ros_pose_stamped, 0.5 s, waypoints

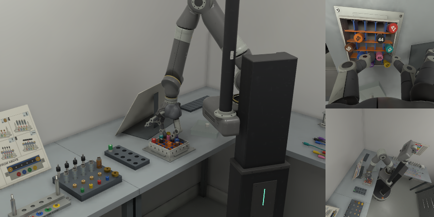R 271 294 64, 6 3 -100, 86 51 7, 25, tips 0 -25 176, 30 122 160, 0 23 178, -30 123 159. Camera -1583 871 976, 89 -26 -37, -28 -96 1
pose: {position: {x: 0.2709, y: 0.2936, z: 0.0639}, orientation: {x: 0.492, y: 0.870, z: 0.030, w: 0.019}}
gripper: {position: 0.0245}
thumb: {thumb_x: 0.0000, thumb_y: -0.0251, thumb_z: 0.1760}
index: {index_x: 0.0303, index_y: 0.1216, index_z: 0.1596}
middle: {middle_x: 0.0000, middle_y: 0.0227, middle_z: 0.1784}
ring: {ring_x: -0.0303, ring_y: 0.1229, ring_z: 0.1586}

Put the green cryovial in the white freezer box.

pose: {position: {x: 0.2513, y: 0.3536, z: 0.0977}, orientation: {x: 0.412, y: 0.911, z: 0.029, w: 0.016}}
gripper: {position: 0.0264}
thumb: {thumb_x: 0.0000, thumb_y: -0.0253, thumb_z: 0.1760}
index: {index_x: 0.0303, index_y: 0.1234, index_z: 0.1577}
middle: {middle_x: 0.0000, middle_y: 0.0228, middle_z: 0.1784}
ring: {ring_x: -0.0303, ring_y: 0.1249, ring_z: 0.1571}
